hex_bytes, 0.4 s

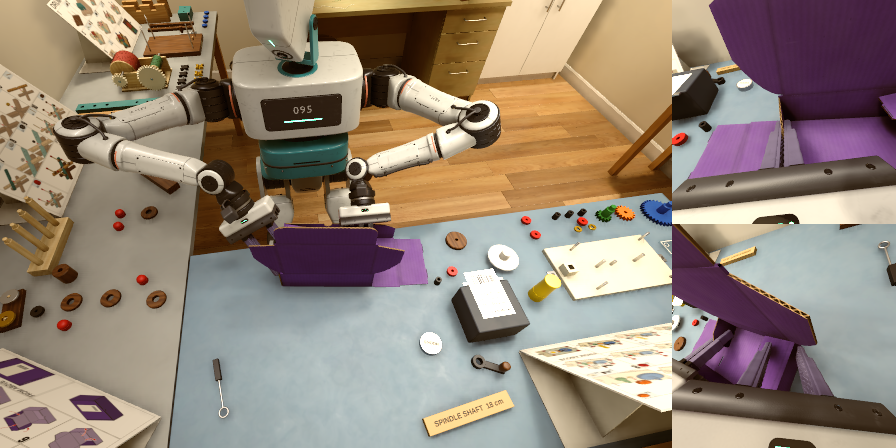R -119 701 390, 51 77 -38, -86 45 -24, 46. L 93 745 400, 10 54 -84, -99 1 -12, 3. Base. Camera 771, 1 81 59, 100 -1 0

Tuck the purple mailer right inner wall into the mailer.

8017EA84255CA6470FA39800800800800800800F7C800800800
